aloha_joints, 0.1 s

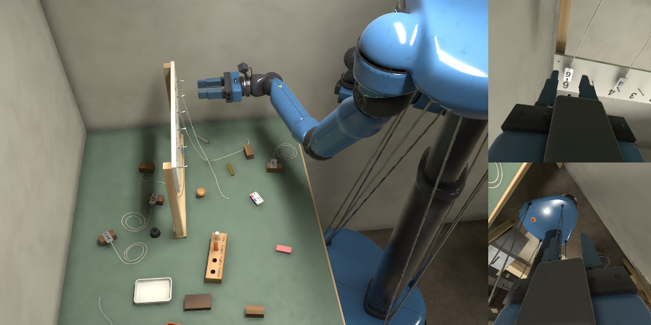R joints 4 -37 142 0 -106 -4, 210 -227 977, 0 -1 -100, -1 -100 1, 40. L joints -43 22 68 -90 -73 -90, 632 -6 1105, 87 50 0, -50 87 0, 40. Torso joints 800. Base. Camera 30 1002 2093, 27 -60 -76, -91 -41 0
[-0.748, 0.389, 1.182, -1.569, -1.273, -1.570, 0.43, 0.078, -0.638, 2.481, -0.005, -1.842, -0.072, 0.43, 0.800, 0.000, 0.000, 0.000]

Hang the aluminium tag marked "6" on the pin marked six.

[-0.832, 0.360, 1.224, -1.567, -1.359, -1.583, 0.43, 0.077, -0.637, 2.480, -0.006, -1.843, -0.071, 0.43, 0.800, 0.000, 0.000, 0.000]
